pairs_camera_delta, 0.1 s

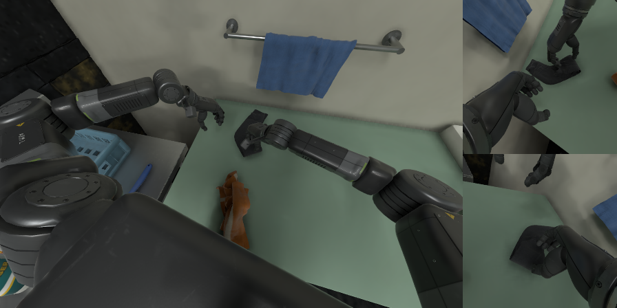R 90 -45 662, -2 48 88, -34 -83 44, 44, tips 15 18 125, 21 76 125, 4 76 125, -13 77 122, -27 79 110. L -76 -115 614, 1 55 83, -85 44 -28, 46, tips 15 -16 124, 21 -77 125, 4 -77 125, -13 -78 121, -28 -80 109. Base. Head 26 54. Camera 577, -1 -55 -83

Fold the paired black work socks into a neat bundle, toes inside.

R: position x=+5 y=+18 z=+3 rotation rx=-0.2 ry=+0.0 rz=-0.1 grip=-1 thumb thumb_x=+0 thumb_y=+0 thumb_z=+0 index index_x=+0 index_y=+0 index_z=+0 middle middle_x=+0 middle_y=+0 middle_z=+0 ring ring_x=+0 ring_y=+0 ring_z=+0 little little_x=+0 little_y=+0 little_z=+0 | L: position x=+0 y=+0 z=+0 grip=+1 thumb thumb_x=+0 thumb_y=+0 thumb_z=+0 index index_x=+0 index_y=+1 index_z=+0 middle middle_x=+0 middle_y=+0 middle_z=+0 ring ring_x=+0 ring_y=+1 ring_z=+0 little little_x=+0 little_y=+0 little_z=+0 | base forward=+0 left=+0 turn_left=+0.0
